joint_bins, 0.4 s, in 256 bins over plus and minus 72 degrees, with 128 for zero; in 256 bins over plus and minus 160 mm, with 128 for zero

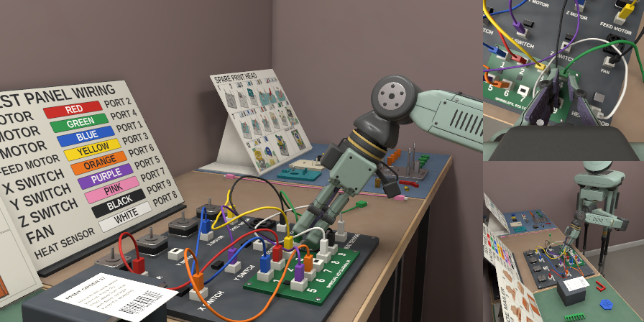R joints -67 89 74 117 -81 -77 -30, 763 18 905, 49 -20 -85, -37 -93 1, 15. Torso joints 600. Base. Camera 1065 800 1199, -23 -95 -22, -97 23 0

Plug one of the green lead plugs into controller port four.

128 128 128 128 128 128 128 63 128 128 128 128
